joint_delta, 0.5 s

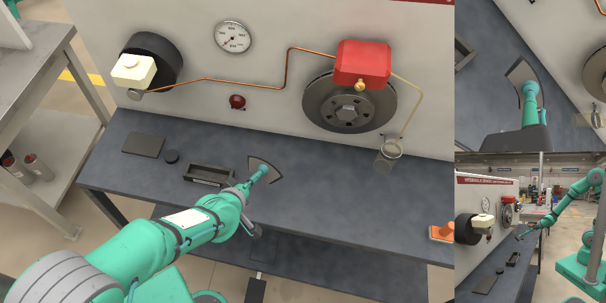R joints -28 -18 37 126 -4 -21 -57, 528 272 926, 69 43 -58, 65 -1 76, 0. Torso joints 473. Camera 242 -151 1799, 22 51 -83, 86 -50 -8

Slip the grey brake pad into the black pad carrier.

R424464642523582157509500
